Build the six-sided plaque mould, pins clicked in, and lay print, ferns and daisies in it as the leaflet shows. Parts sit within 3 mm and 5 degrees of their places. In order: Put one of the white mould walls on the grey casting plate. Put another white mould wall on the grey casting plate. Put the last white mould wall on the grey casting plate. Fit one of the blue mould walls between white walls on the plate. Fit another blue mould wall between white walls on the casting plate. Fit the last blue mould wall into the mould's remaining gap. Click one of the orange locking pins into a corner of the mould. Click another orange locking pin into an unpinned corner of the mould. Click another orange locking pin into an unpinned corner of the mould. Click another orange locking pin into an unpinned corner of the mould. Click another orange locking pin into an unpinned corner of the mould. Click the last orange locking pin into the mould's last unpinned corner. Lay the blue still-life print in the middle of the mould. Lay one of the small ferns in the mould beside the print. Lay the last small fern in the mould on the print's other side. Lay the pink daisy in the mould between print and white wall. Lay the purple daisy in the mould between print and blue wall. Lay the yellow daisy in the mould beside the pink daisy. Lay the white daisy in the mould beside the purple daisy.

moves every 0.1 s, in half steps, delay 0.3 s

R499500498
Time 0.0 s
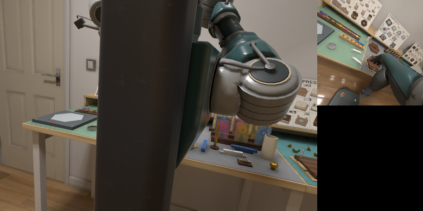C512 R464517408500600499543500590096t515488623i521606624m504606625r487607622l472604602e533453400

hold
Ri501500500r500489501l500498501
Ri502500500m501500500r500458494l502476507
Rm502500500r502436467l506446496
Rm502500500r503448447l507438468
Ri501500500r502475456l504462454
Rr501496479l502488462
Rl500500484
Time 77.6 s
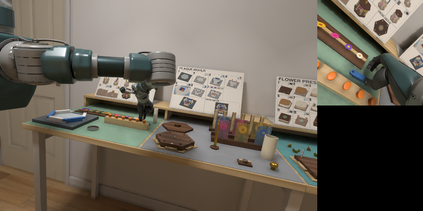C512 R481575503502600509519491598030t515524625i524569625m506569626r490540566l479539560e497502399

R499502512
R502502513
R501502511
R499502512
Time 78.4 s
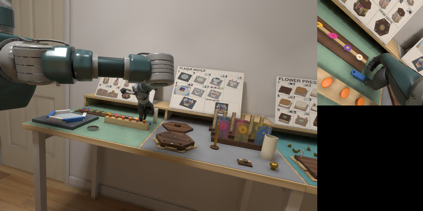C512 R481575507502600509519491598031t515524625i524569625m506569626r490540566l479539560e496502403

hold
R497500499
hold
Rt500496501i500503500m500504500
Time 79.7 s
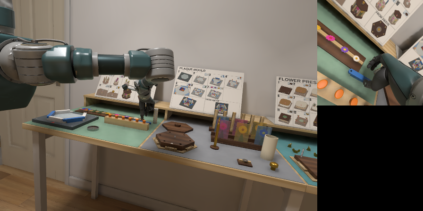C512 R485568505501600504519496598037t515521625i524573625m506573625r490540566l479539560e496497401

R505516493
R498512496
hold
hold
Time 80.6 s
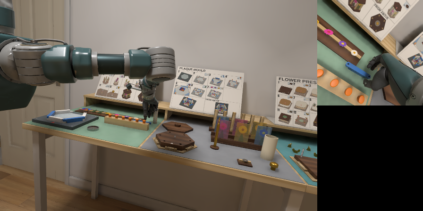C512 R487571502500600500519500598036t515521625i524572625m506573625r490540566l479539560e497498400

R495530503t499505500m500494500
R496518500t499505500i500494500m500495500
R497506499500500500500t500505500i500494500m500494500
Rt500505500i500494500m500494500
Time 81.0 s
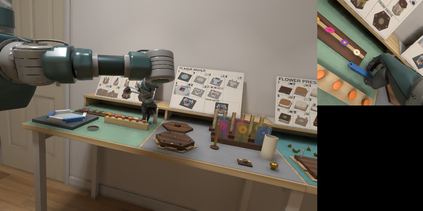C512 R486578504500600500519500598021t515529625i524564626m506565626r490540566l479539560e496501403

Rt500501500i500498500m500494500
Rt500503499i499498499m500498499
Rt501509497i499496498m500497498r500500499l500500499
Rt501512496i499495498r500500497l500500497
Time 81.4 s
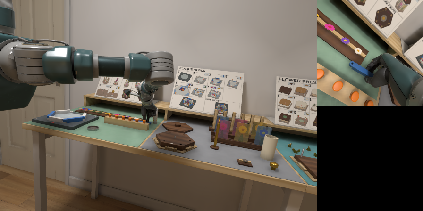C512 R486579504500600500520500598013t515532625i524560626m506560626r490540566l479539560e496501403

Rt501511497m500496498l501500497
Rr500500497
R497496499m499495498r500500497l501501498
R497482499l501500498
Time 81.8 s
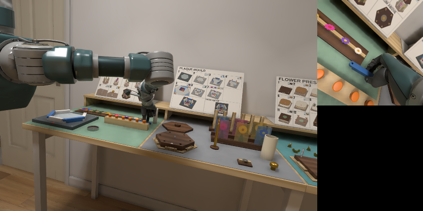C512 R486579504500600500519500598012t515533624i524560625m507560626r490540564l478539558e496501403

R495464498r500500497l500500498
R487438500r500501497l500500498
R474420501
R445428506500502500500r500501497l500501498e494464510
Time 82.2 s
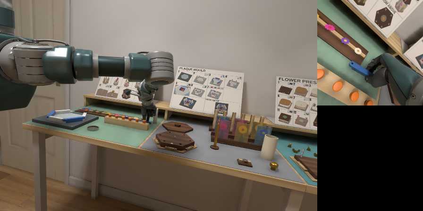C512 R486577504500600500519500598012t515533624i524560625m506560626r490540561l479540555e496500402

R414454510
R387480514497502499500
R375494516499504498500r500501499l500501499
R367498515500504500500
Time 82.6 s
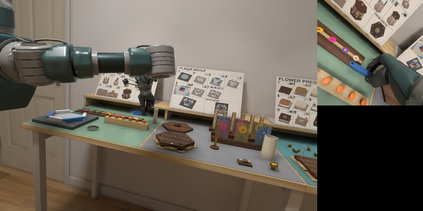C512 R478563504500600500520500598012t515533624i524560625m506560626r490541558l478540553e495493404

R367500515e463490575
R367500515500502500500r500501499
R367500515500504500500
R367500515
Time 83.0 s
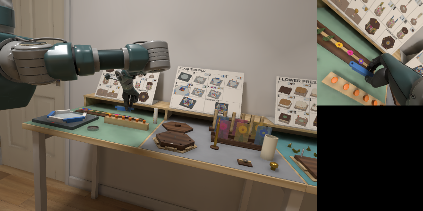C512 R449562508500600499523500597012t515533624i524560625m506560626r490542557l478542551e489491418

R367498515500504500500
R367500515
R369502514500502500500
R386512512500502500500
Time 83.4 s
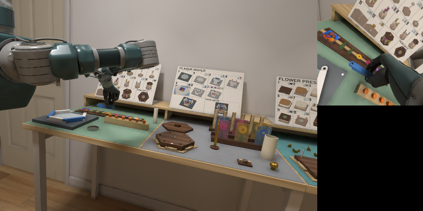C512 R425562511500600499525500597012t515533624i524560625m506560626r490543556l478542551e477490435

R409522510
R444530504501502502500
R474528501
R493516499
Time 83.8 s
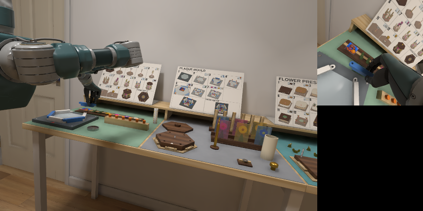C512 R400563514501600499527501596012t515533624i524560625m506560626r490543556l478542551e461492450

hold
hold
R494510501503500501500
R490522503
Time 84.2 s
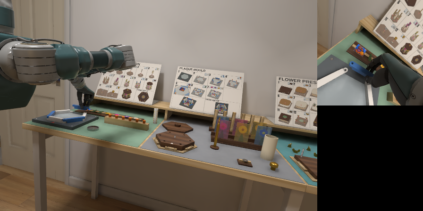C512 R395568515500600500527501596012t515533624i524560625m506560626r490543556l478542551e459495452

R490526503503500501500
R495520498
R496516491
R496510487
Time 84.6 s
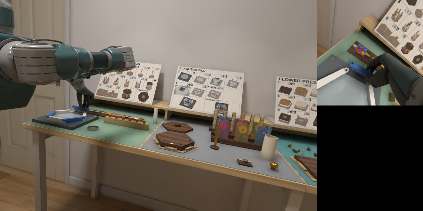C512 R394571515499600501527499596012t515533624i524560625m506560626r490543556l478542551e458497453

R496506487
R494504487
R494504487
R495504489
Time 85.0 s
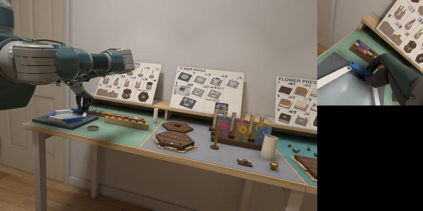C512 R393574513499600501527499596012t515533624i524560625m506560626r490543556l478542551e458499453

R497502493t500509498
R497500495
hold
hold
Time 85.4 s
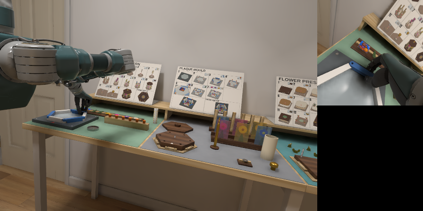C512 R393575511499600501527499596012t515533624i524560625m506560626r490543556l478542551e458499453

hold
hold
R496500497
hold
hold
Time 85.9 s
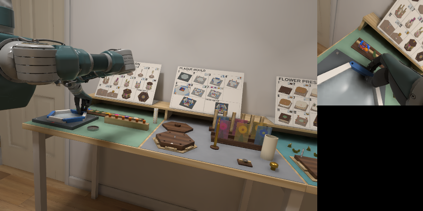C512 R393575511499600501527499596012t515533625i524560625m506560626r490543556l478542551e458499453

Rt500507498i500496499m500496498
Rt500502500i500499500m500499500
Rt500499500i500501500m500501500
Rt500499500i500501500m500501500
R499502498t500498500i500502500m500502500
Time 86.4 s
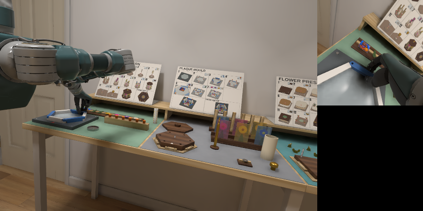C512 R393575511499600501527499596013t515533625i524560626m506561626r490543556l478542551e458499453

Rt500497500i500502500m500502500
Rt500494500i500506500m500506500r500499501l500499501
Rt500490499i500510499m500510499r500497503l500498504
Rr500498506l500499503
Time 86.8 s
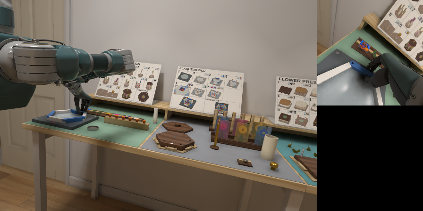C512 R393575511499600501527499596018t514530625i524563626m506563626r490543556l478542551e458499453

Ri500505500l501498503
Rt501498500r500500503l501498503
Rr500500502
Rr500500502l500500502
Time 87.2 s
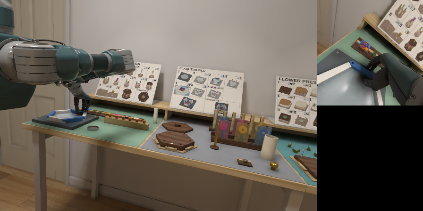C512 R393575511499600501527499596036t514521624i524572625m506572625r490540561l478540555e458499453

Rr500500502l501500502
R497498499r500500502
Rr500500502l500500501
R497494499r500500502l500501501
R497486499e497482499
R497472499e499480498
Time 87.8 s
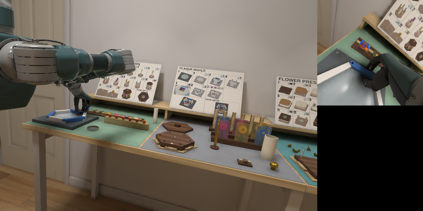C512 R393575511499600501527499596037t515521624i524572626m506573625r490540565l479538559e458499453

R496448497e504470494
R503428496
R521424492
R542432486
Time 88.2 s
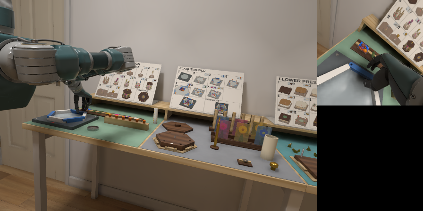C512 R393569511499600501527499596037t515521624i524572626m506573625r490540566l479539559e458495452

R573456476499500498500
R596480469
R610494465497500499500
R612498466
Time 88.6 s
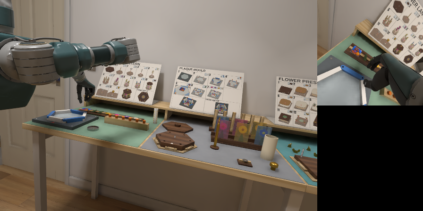C512 R402555508499600502527499596037t515521624i524572626m506573625r490540566l479539559e466486445

R610504465
R602510467499500498500
R579526475
R554540483e524520462
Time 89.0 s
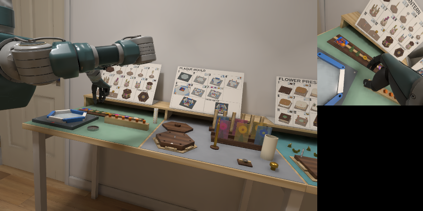C512 R425555501499600501527500596037t515521624i524572626m506573625r490540566l479539559e483487427

R527542492
R510532497499500498500
R499518498
R497506499
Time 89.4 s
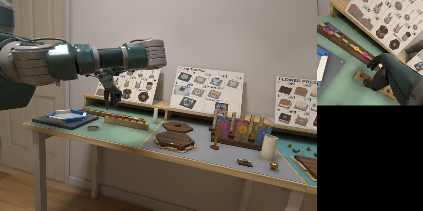C512 R438562497500600500527500596037t515521624i524572626m506573625r490540566l479539559e489491417

hold
hold
R496506500t500505500i500494500m500496500
R495514503
R493524503i500494500m500496500
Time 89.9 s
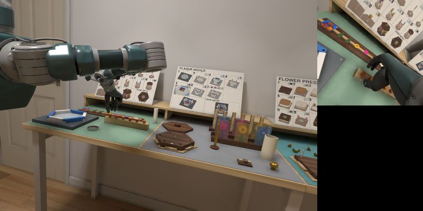C512 R439565497500600500527500596037t515521624i524572626m506573625r490540566l479539559e490492418

R493528503t500504500i500494500m500496500
R492526502t500504500i500494500m500496500
R494518501501502502500i500494500m500496500
R494508501t500504500i500494500m500496500
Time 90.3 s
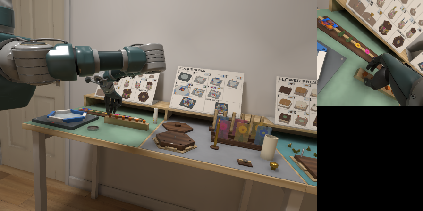C512 R438569498500600500527500596026t515526624i524565626m506568625r490540566l479539559e489495419

Rt500504500i500494500m500496500
Rt500504500i499493499m500496500
Rt499504500i499493499m500496500
Rt500499500i499498499m500496500
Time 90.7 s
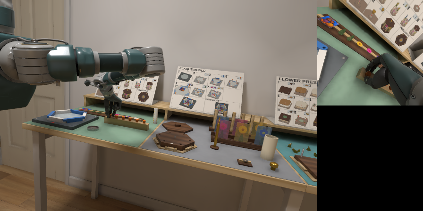C512 R437572498500600500528500596015t516531624i524558626m506563625r490540566l479539559e489496420

Rm500495500
Rm500495500
R499500498t501508498i499496499m500498499
Rt502518495i498491498m500495497r500500497l500500498
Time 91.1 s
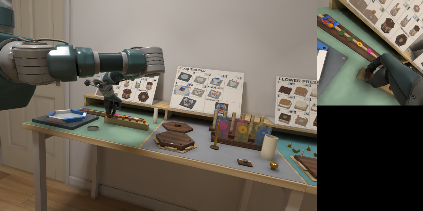C512 R437571498500600500528500596012t515530625i524555625m506558625r490540566l479539559e489496420

Rt502523493i498489496m500492495
R497498499t502520493r500500497l501500497
R497490499i498488495m499490495r500500497
R497478499r500500497l501501497
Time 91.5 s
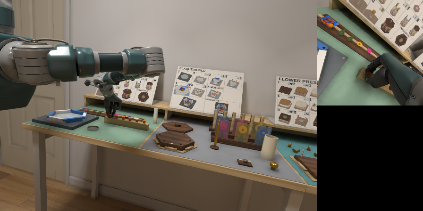C512 R437572498499600500528500596008t515533624i524554626m506558625r490540564l479539558e489496420

R497456499r500500497
R495436498r500500497l500500498
R482424500r500500497l500500498
R464424499
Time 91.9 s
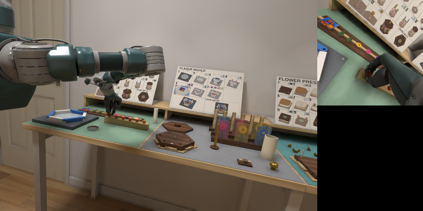C512 R437565498499600500528500596006t515534624i525553625m506558625r491540560l479540554e489494419

R431442500e470458534
R400466499i496490496r499501498l500501499
R378486501499498498500
R369498499
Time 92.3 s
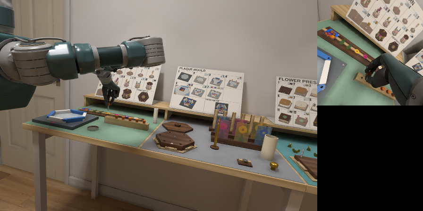C512 R428552498500600500528500596006t515534624i525552625m506558625r491540558l479540553e486486422

R364500499t503521493i497488495m500489495r500502499l500501499
R364500499t504524491i497486494m500488494
R365500500t504527489i496485493m500487493
R366502498m499486493r500501499
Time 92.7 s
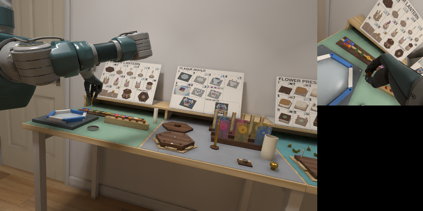C512 R401551498501600500527500596006t515534624i524552625m506558625r490542556l478541551e470482440

R369504499i495488494
R377510499e403552557
R402528498e428590548
R433548499t504523491m500487494e454602533
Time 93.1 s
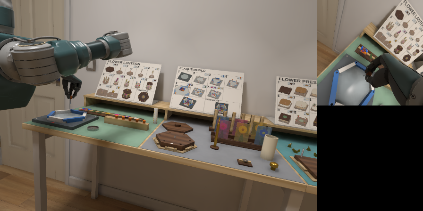C512 R373552498501600500527500596005t514535624i524551625m506558625r490543556l478542551e448482455

R466550499t505526489m499486493e473586517
R488542497t504519494i496491496m500489495
R498524496t504518494e503540501
Re506522499
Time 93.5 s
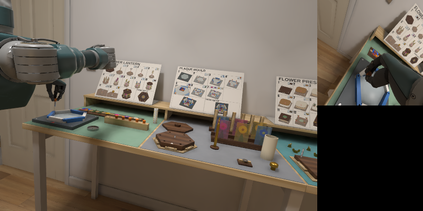C512 R361559498501600499527500596005t514535624i525551625m506558625r490543556l478542551e436500462

hold
hold
Rt505521492i498489495
R497500504499500498500e496506502
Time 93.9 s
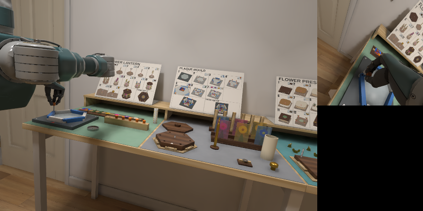C512 R361562498500600500527500596007t514534624i523552625m507558625r490543556l478542551e436505462

R493500508t505522492e492512502
R490500507496500497500i496489495m499488494e490514503
R493504503t504522492e492522502
R497510499t504523491i496488495e496526500
R501512497m499487494
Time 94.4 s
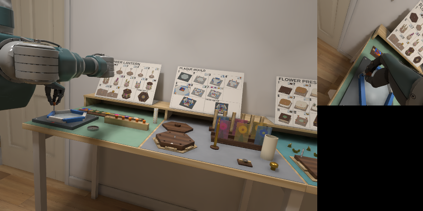C512 R360562500501600499527501596006t515534624i524552625m507558625r490543556l478542551e434507463

R501510497
R499512498
R499512498
R499512498
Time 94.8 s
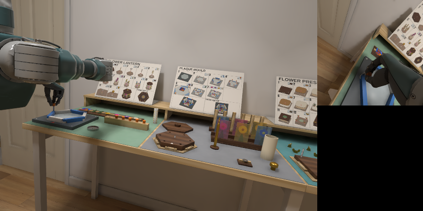C512 R359564500502600498527501596006t515534624i523552625m507558625r490543556l478542551e434511463

R499512498
R499514498t505526490i497487494m498486493
R499516498t505527489i497486493e499524498
R500514500e503532496
